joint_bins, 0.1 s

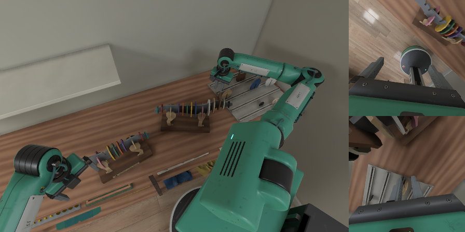R joints 100 98 -94 120 -88 96 -74, 386 -531 213, 0 0 -100, 99 11 0, 22. L joints 117 55 -91 114 -66 102 -118, 477 252 380, -1 0 -100, 0 -100 0, 110. Torso joints 631. Base. Camera 122 159 994, 37 -41 -83, -78 -62 -4

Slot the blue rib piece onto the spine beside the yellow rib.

130 135 126 122 126 128 121 50 128 128 128 128 128 128 128 255 127 128 128 128
